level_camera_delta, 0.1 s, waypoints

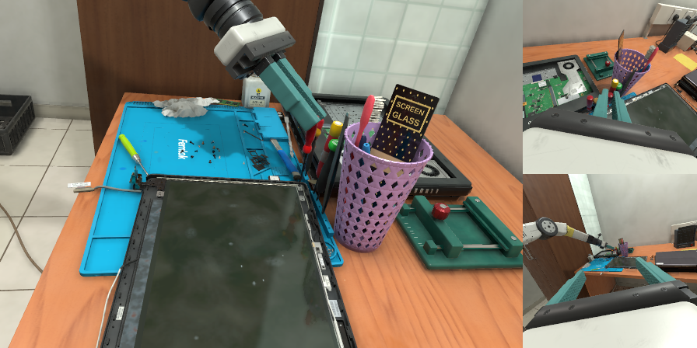R -541 86 95, 83 7 55, 55 -1 -84, 110. L 94 220 498, 69 59 -42, -51 0 -86, 11. Camera 343, 6 54 84, 99 -12 0

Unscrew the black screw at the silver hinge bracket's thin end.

R500500500500500500500 L498508498500495499489
